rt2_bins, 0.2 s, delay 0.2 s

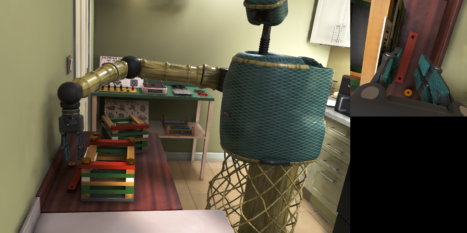R 884 32 119, -2 19 -98, 95 -30 -8, 39. Base. Camera 990 1165 626, -40 -87 -29, -92 39 9

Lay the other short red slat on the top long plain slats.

0 127 127 119 128 128 127 167 128 128 128
